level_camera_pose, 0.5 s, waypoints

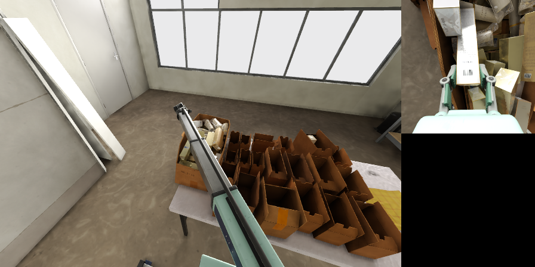R -78 745 949, 33 93 14, 90 -26 -34, 43. Base. Camera 974, 0 64 77, 100 0 0
R481686487533593514590474466043 B500500500

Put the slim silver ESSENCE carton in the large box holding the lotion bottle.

R479686488533593513588474461036
